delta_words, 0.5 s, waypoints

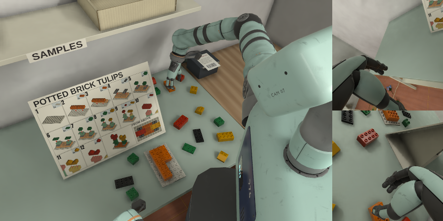R 75 798 867, 18 96 22, -60 29 -75, 37, tips 12 14 105, 20 64 106, 5 64 106. L -137 643 154, 0 100 0, 99 0 -16, 81, tips 13 10 103, 18 -89 104, 3 -90 105. Base. Camera 1630, 3 75 66, 100 -4 0

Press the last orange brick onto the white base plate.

R left 29 down 20 away 46 tipaway 2 cw 25 tipright 2t500500500i500499500m500500500 L right 0 tipaway 0
